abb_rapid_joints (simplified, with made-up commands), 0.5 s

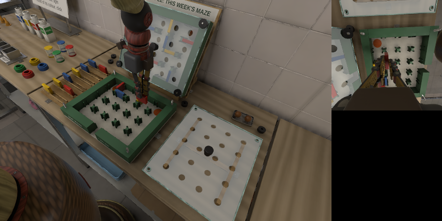R joints -9 14 35 99 1 33 91, 531 86 994, -1 1 -100, -99 -13 1, 12. Torso joints 332. Base. Camera 220 -294 1453, 51 41 -76, 67 -74 5
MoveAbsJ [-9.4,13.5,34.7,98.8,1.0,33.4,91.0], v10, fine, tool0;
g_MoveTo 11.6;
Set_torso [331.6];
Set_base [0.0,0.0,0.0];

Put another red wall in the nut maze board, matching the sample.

MoveAbsJ [-4.1,16.0,35.3,97.0,-0.1,32.2,86.7], v150, fine, tool0;
g_MoveTo 8.3;
Set_base [0.0,-0.1,0.0];
